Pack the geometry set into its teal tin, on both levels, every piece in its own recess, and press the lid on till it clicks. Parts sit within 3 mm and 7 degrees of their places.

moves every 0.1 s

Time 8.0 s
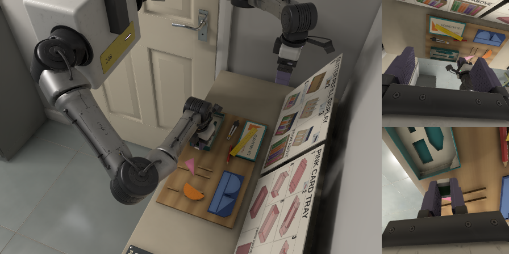C548 R504753453503600506587500451019e463699379 L567682462500600500463500407094e543657537

R500501536496491501500
R499504522497494500500
R500506511498496500500
R500506504
R500504502
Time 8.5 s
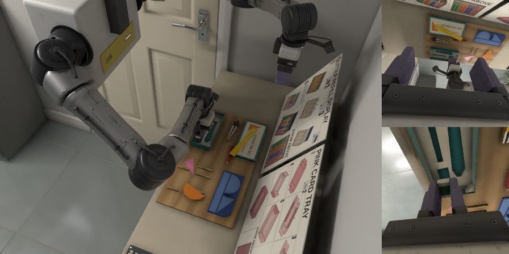C548 R504755464502600500592498461019e471701389 L567682462500600500463500407094e543657537

R500502500
hold
hold
hold
R500502500500499500500
R500504500500498500500
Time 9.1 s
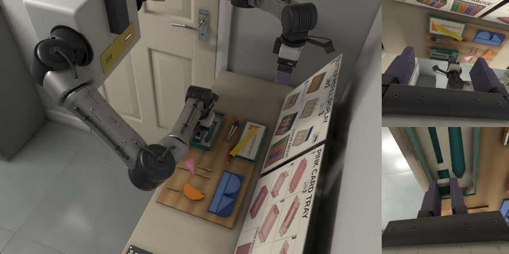C548 R504757464502600501592498462019e471701389 L567682462500600500463500407094e543657537

R500507501
R500509501
R500509500
R500508500
R500506500
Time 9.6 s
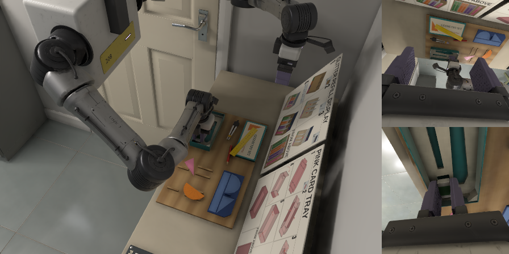C548 R504761465502600501593498462019e470703390 L567682462500600500463500407094e543657537

R500503500
hold
hold
R500502500
R500504500
R500504500
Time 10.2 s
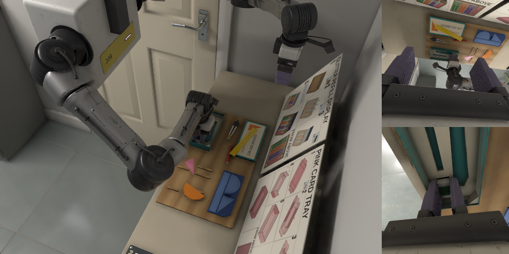C548 R504762465502600501593498462019e470704390 L567682462500600500463500407094e543657537

R500504500
hold
R500504500500500500505
hold
hold
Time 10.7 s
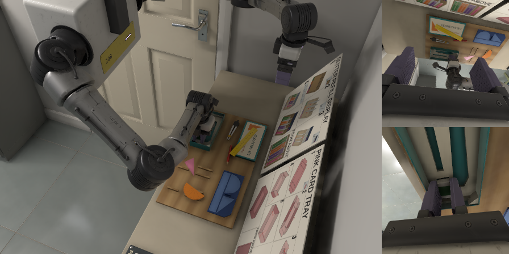C548 R504762465502600500593498462019e470704391 L567682462500600500463500407094e543657537

hold
hold
R500499500
hold
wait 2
R500497500
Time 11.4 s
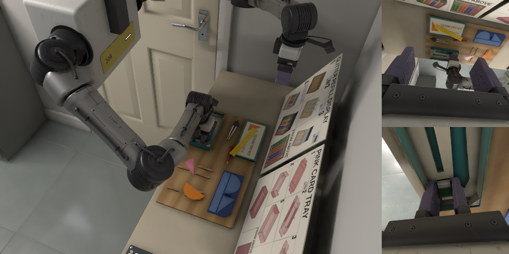C548 R504763465502600501593498462024e470704391 L567682462500600500463500407094e543657537

R500492500
R500486500
R500483500
R500487499500499501500
R501493499500499502500
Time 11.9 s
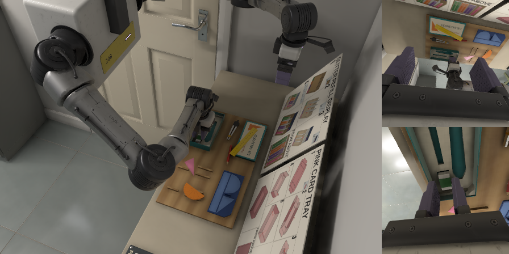C548 R504756464502600501593499463024e471702390 L567682462500600500463500407094e543657537

hold
R500499500499500501500
hold
R500500500
hold
hold
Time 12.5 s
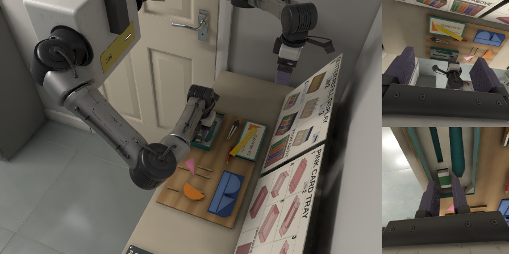C548 R504756464500600500593500463024e472701390 L567682462500600500463500407094e543657537

R500503500
R500505500
R500508500
R500511500
R500512500
